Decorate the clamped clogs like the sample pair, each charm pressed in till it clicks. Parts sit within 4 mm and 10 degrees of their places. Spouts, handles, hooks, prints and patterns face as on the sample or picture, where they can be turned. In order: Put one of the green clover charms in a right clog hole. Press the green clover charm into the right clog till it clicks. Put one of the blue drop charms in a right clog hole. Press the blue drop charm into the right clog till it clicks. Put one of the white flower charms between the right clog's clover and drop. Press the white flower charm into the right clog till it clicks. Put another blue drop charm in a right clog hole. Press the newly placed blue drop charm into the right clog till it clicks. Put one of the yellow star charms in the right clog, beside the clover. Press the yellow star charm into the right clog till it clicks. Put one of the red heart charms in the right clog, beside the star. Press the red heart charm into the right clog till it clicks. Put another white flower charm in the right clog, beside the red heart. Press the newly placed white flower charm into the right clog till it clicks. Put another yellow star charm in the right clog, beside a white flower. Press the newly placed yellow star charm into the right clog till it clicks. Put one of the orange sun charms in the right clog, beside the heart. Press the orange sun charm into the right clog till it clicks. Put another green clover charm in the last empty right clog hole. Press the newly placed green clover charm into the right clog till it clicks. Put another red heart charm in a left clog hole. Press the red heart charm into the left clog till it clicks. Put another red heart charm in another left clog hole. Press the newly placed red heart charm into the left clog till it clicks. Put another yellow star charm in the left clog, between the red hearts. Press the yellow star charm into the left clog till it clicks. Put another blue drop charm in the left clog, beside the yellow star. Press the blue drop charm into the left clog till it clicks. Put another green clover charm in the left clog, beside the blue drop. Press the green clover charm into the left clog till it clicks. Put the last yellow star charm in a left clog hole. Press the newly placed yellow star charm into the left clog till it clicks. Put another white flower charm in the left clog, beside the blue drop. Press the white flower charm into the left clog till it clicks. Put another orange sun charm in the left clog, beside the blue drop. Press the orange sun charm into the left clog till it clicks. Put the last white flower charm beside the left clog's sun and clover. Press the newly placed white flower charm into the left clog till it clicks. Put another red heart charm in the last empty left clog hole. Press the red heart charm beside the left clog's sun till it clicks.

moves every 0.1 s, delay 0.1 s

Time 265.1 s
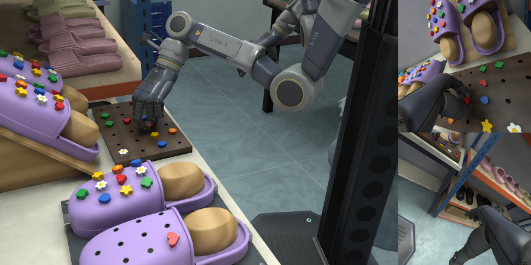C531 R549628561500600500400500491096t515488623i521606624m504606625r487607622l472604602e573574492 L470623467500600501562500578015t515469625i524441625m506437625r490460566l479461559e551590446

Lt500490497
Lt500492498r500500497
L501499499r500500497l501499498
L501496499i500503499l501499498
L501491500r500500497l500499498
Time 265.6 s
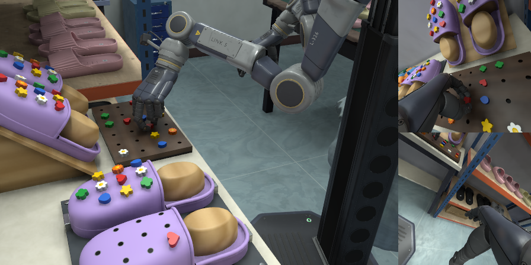C531 R549628561500600500400500491096t515488623i521606624m504606625r487607622l472604602e573574492 L470623467500600500562500578014t515468625i523441625m507437625r490460561l479460555e551590446

L500487500499501500500
L500483500499507499500r500499498l500500498
L501479499499515499500
L502478491499518499500
L503479482499518498500i499502499r499499499l500499499
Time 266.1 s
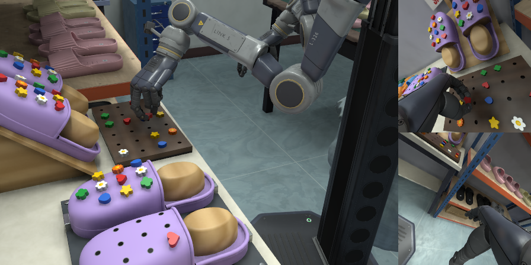C531 R549628561500600500400500491096t515488623i521606624m504606625r487607622l472604602e573574492 L470613465501600499576500566013t515468625i524441625m507437625r490459559l479460553e552590444

L504483476499518498500
L504487473499518498500
L504489472499518498500t501491497r500499499
L504489472499518498500i500503499m499506498r500499498l500500499
L504491471499518498500t501490497i500504499
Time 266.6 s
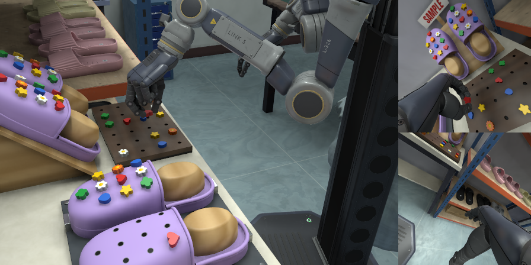C531 R549628561500600500400500491096t515488623i521606624m504606625r487607622l472604602e573574492 L472606452504600496592497539013t515467624i523441625m507437625r490458558l478459552e557592440

L504491471499518497500l500499499
L505492471499518497500i499504499
L504492471499519497500
L504493470500519497500
L504493470500518497500
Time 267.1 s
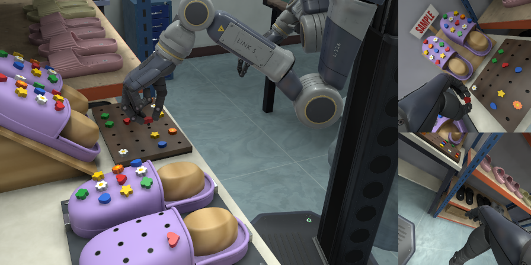C531 R549628561500600500400500491096t515488623i521606624m504606625r487607622l472604602e573574492 L473602436508599493600492505013t516467624i524441625m506437625r490457556l478458551e559593437

L504494471500518497500
L505494471500518497500
L505494470500518497500
L504495470500518497500t500492498i499503499e485493483
L504495471500518497500t500494498m500505498
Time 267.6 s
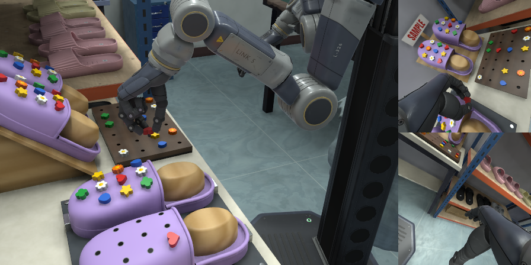C531 R549628561500600500400500491096t515488623i521606624m504606625r487607622l472604602e573574492 L476599419511599491595487472013t516467624i524441625m506437625r490457556l478458551e553591432

L505496471500518496500
L504496470501518496500t500493498l501501501
L504497470501518496500t500492498r500500501
L504497471501518496500
L504498471501518496500t500491498m500505498
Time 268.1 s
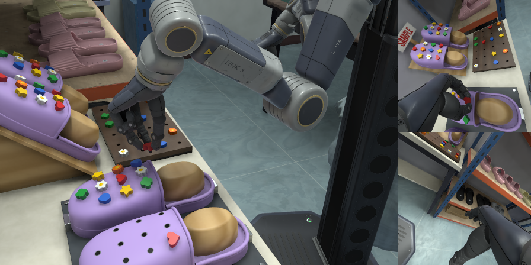C531 R549628561500600500400500491096t515488623i521606624m504606625r487607622l472604602e573574492 L477597403514598488578481441013t515468624i523441625m506438625r490457557l478459552e544585421

L505498470501518496500t500490498m500506498r500500499l500500499
L505498470501517496500i500504499l500499499
L504499471501517496500t500490497e493482471
L504500472501518496500r500499499e499479464
L505501471501518496500e501477463
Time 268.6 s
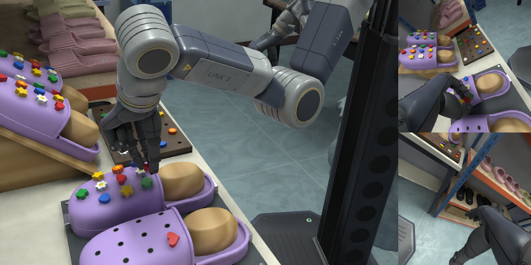C531 R549628561500600500400500491096t515488623i521606624m504606625r487607622l472604602e573574492 L480597384518597485549478416013t515467624i524442625m506437625r490457556l478458551e538574403

L505503471501517496500e499476468
L506507477502517496500e496479478
L505511485502516496500
L504511493501513497500t500492498i499503499
L503507498500508498500t500494498i499502499m500505498
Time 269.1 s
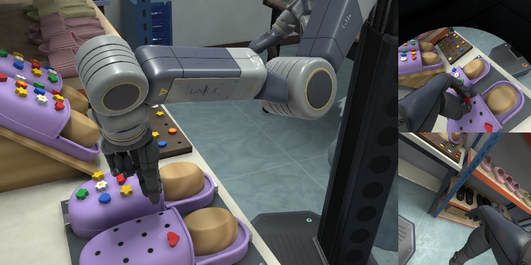C531 R549628561500600500400500491096t515488623i521606624m504606625r487607622l472604602e573574492 L482602373520596482520478404013t515467624i524442625m506437625r490457556l478458551e536564393

L502503501500504499500r500501501l500501501
hold
hold
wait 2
L500499502
L500499503
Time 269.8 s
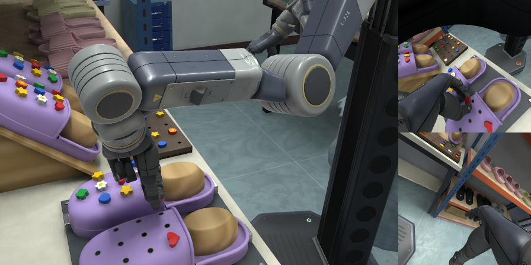C531 R549628561500600500400500491096t515488623i521606624m504606625r487607622l472604602e573574492 L482603373520596482516478404013t515468624i523441625m506438625r490458557l478459552e536564393

hold
hold
hold
L503503500500501500500i500501500r500500501l501500501
L504506499500502500500t500494499
L504506499t500495499m500504498r500500502
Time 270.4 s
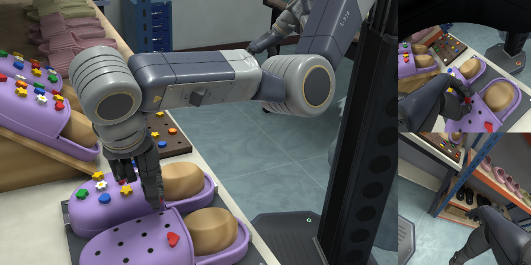C531 R549628561500600500400500491096t515488623i521606624m504606625r487607622l472604602e573574492 L483604373520596481515478404014t515468624i524441625m506438625r490458558l478459552e536564393

L503504500l500501501
L502504500l500501502
L502503500t500496499m500503499l500500501
L502502501t500499500i500500499m500501500l500499500
L501501501500500500500t500501500i500499500m500499500r500500499l500499499
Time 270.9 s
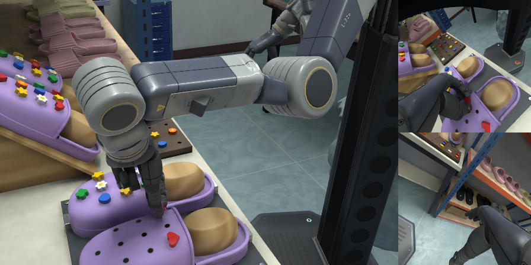C531 R550628561500600500400500491096t515488623i521606624m504606625r487607622l472604602e573574492 L484607372520596481515478403014t515469625i524441625m506438625r490458559l478459554e537565393

Lt500502500i500497500m500498500
Lt500503500i500496501m500496500
Lt500504500i500495500m500495500
Li500494500m500498500r500500502l501501502
L501498501i500496500l501501504
